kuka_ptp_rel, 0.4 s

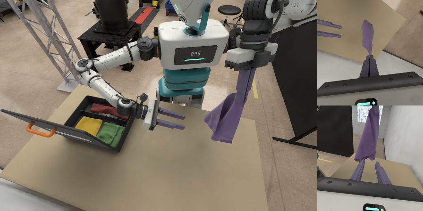R joints 72 75 -81 118 -30 36 -74, 432 -107 233, 21 93 -30, 97 -22 -1, 41. L joints 138 17 -100 85 115 -96 -101, 467 67 412, 34 8 -94, -24 97 0, 2. Torso joints 396. Base. Camera 746 -230 780, -61 4 -79, 10 99 -2

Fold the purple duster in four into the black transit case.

R: PTP_REL {A1 -0.02, A2 0.13, A3 0.19, A4 0.42, A5 0.13, A6 0.33, A7 -0.27}
R: GRIP(38.1)
L: PTP_REL {A1 -1.31, A2 2.63, A3 2.15, A4 1.84, A5 -0.25, A6 2.18, A7 -11.89}
L: GRIP(0.3)
